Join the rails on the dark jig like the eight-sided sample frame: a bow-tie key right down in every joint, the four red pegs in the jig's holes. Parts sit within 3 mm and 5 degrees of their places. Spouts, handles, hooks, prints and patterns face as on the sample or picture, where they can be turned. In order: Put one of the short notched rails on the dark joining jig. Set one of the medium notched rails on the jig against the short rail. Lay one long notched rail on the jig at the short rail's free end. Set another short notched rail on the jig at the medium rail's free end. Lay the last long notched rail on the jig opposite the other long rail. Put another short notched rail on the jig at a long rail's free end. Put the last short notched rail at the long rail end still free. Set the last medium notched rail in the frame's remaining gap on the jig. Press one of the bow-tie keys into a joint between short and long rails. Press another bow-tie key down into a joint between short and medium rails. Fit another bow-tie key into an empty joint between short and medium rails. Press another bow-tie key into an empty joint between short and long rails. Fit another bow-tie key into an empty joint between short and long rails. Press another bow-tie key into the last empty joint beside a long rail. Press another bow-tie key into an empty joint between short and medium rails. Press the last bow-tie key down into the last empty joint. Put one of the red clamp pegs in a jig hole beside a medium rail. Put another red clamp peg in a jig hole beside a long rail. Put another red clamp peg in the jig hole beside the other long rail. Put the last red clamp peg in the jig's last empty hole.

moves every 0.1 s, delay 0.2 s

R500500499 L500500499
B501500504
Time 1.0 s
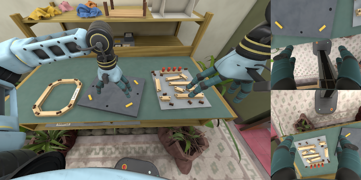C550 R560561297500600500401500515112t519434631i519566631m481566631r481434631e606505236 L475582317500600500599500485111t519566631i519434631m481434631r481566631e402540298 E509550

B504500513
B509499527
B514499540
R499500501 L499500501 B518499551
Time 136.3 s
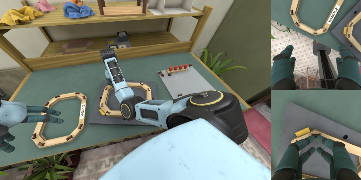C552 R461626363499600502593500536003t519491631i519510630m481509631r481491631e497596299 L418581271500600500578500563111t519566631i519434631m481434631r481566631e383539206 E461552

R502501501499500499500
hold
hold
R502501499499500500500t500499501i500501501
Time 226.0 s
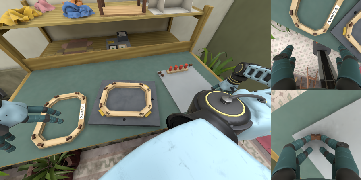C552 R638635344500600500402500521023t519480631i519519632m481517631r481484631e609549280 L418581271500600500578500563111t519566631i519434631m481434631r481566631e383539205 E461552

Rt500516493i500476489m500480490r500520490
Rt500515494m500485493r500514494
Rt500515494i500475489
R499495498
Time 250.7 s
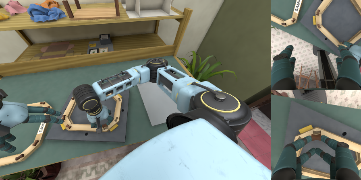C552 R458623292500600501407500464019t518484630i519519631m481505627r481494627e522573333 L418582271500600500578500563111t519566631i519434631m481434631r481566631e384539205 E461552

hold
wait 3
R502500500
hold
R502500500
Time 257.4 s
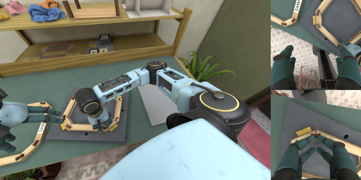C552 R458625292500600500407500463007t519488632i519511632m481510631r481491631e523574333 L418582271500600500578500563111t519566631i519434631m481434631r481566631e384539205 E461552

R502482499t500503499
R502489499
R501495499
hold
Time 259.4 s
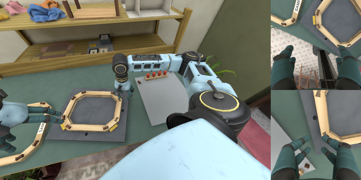C552 R485618337500600500404500530030t519477631i519523631m481523632r481477631e563564335 L418582271500600500578500563111t519566631i519434631m481434631r481566631e383539204 E461552

R532500551501522500500
R532500551501523499500
R532500551501523500500
R531503550501522500500
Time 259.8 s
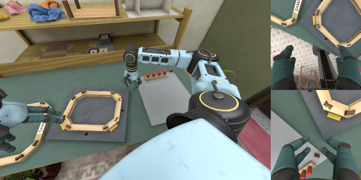C552 R496618355500600500416500554030t519477631i519523631m481523632r481477631e570562332 L418581271500600500578500563111t519566631i519434631m481434631r481566631e383539204 E461552

R529509546501520500500
R524517538501517500500
R518523529501513499500
R511521518501508499500
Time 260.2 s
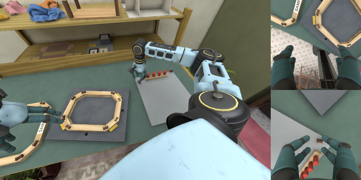C552 R506620372499600499432500574030t519477631i519523631m481523632r481477631e571562331 L418581271500600500578500563111t519566631i519434631m481434631r481566631e383539204 E461552

R505514508
R502507502
hold
hold
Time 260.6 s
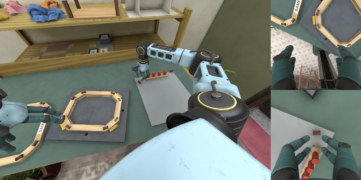C552 R510626378500600500440500580030t519477631i519523631m481523632r481477631e570564332 L418581271500600500578500563111t519566631i519434631m481434631r481566631e383539204 E461552

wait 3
R499499498
R498499498
hold
hold
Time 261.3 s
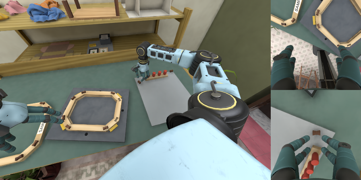C552 R510627379500600500439500580030t519477631i519523631m481523632r481477631e570564332 L418581271500600500578500563111t519566631i519434631m481434631r481566631e383539204 E461552

hold
R499505499
R499512499500500501500
R499517499
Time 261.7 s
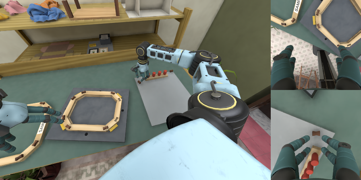C552 R510627379500600500439500580030t519477631i519523631m481523632r481477631e570564332 L418581271500600500578500563111t519566631i519434631m481434631r481566631e383539204 E461552

R499518499
R499515499
R499509499
R500504499
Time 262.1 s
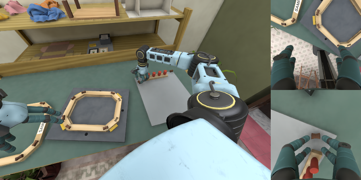C552 R509633379500600500439500580030t519477631i519523631m481523632r481477631e569566332 L418581271500600500578500563111t519566631i519434631m481434631r481566631e383539204 E461552

hold
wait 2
Rt500506500i500494500m500494500r500505500
hold
Rt500506500i500494500m500494500r500505500
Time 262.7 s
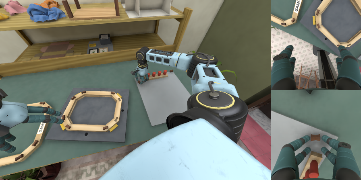C552 R509634379499600500439500580029t519477631i519523631m481522632r481477631e569566332 L418581271500600500578500563111t519566631i519434631m481434631r481566631e383539204 E461552

Rt500501500i500499500m500495500r500505500
Rt500505498i500493497m500495498r500505498
Rt500510496i500484494m500487495r500512495
Rt500515494i500476490m500481491r500518492
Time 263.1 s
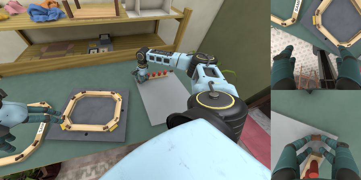C552 R509634379499600500439500580022t519481632i519520632m481515631r481484631e569566332 L418581271500600500578500563111t519566631i519434631m481434631r481566631e383539204 E461552

Rt500516493i500475489m500483491r500517492
Rt500516494i500475489m500488494
Rr500511495
R500495498
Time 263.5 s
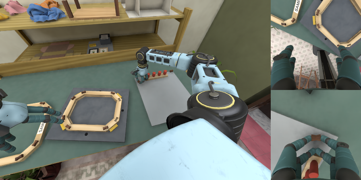C552 R509634379499600500439500580019t519483631i519519631m481505627r481493627e569566332 L418581271500600500578500563111t519566631i519434631m481434631r481566631e383539204 E461552

R499488497e500494501
R494475491500502500500e502489501
R487459482500503500500e503486501
R481454471500505500500e501488502
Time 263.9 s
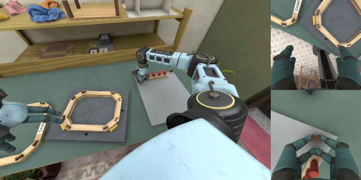C552 R509632378499600500440500580019t519483631i519519631m481505627r481494627e569565332 L418582271500600500578500563111t519566631i519434631m481434631r481566631e383539204 E461552

R475459464500506500500e498494502
R472473459500507499500e492498504
R469486457499507499500
R469494457499508500500 L500500499
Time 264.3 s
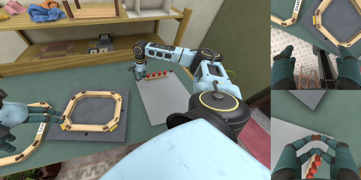C552 R502618369499600501444499583019t519483631i519519631m481505627r481494627e570561332 L418582271500600500578500563111t519566631i519434631m481434631r481566631e383539204 E461552

R469498457499508500500
R470499457500508500500
R470499456500507500500
R470501458500507501500
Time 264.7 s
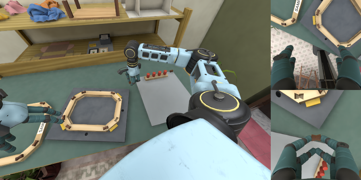C552 R492616355500600500452500588019t519483631i519519631m481505627r481494627e565563334 L418582271500600500578500563111t519566631i519434631m481434631r481566631e383539204 E461552

R471504460499507501500
R475510464499506501500
R480518471499505500500
R486520480
